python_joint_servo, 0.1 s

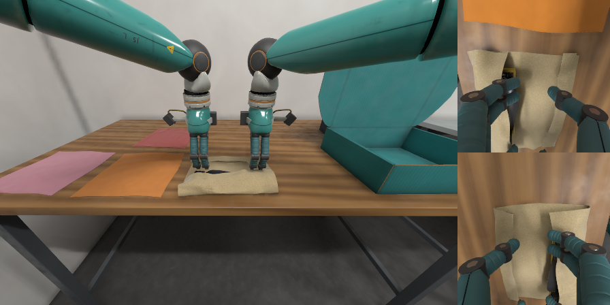R joints 84 30 -75 65 79 -78 -127, 569 -73 852, 9 0 -100, -100 0 -9, 40, tips 0 -30 145, 12 28 147, -12 28 146. L joints 91 30 -90 62 -88 70 52, 573 72 850, 9 0 -100, 100 0 9, 40, tips 0 29 145, 12 -28 146, -12 -28 146. Torso joints 483. Base. Head 0 28. Camera 200 0 1067, 88 0 -47, 0 -100 0
right.servo_j([1.461, 0.516, -1.306, 1.128, 1.373, -1.365, -2.225])
right.gripper.move(0.040)
right.move_thumb(0.000, -0.030, 0.145)
right.move_index(0.012, 0.028, 0.147)
right.move_middle(-0.012, 0.028, 0.146)
left.servo_j([1.595, 0.517, -1.570, 1.090, -1.539, 1.214, 0.907])
left.gripper.move(0.040)
left.move_thumb(0.000, 0.029, 0.145)
left.move_index(0.012, -0.028, 0.146)
left.move_middle(-0.012, -0.028, 0.146)
torso.move(0.483)
base.move(0.000, 0.000, 0.000)
head.move(0.001, 0.488)

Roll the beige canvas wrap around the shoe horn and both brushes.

right.servo_j([1.459, 0.522, -1.308, 1.139, 1.363, -1.357, -2.217])
left.servo_j([1.596, 0.520, -1.572, 1.098, -1.548, 1.205, 0.916])
left.move_thumb(0.000, 0.029, 0.146)
